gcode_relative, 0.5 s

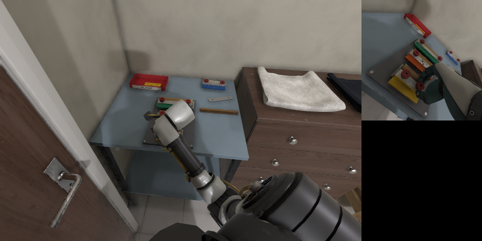R 448 -350 58, 1 1 -100, 78 -62 0, 18, tips 14 31 124, 24 63 125, 6 64 124, -10 43 56, -22 42 51. Base. Head -39 44. Camera 68 -55 611, 53 -45 -71, -63 -77 2

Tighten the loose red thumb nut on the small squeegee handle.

G91 G1 X0.1 Y0.3 Z-0.7 A0.0 B0.0 C-47.0 S3.1
M100 (thumb) -2.1 -13.2 5.1
M100 (index) 2.3 6.6 2.8
M100 (middle) 0.3 5.6 3.0
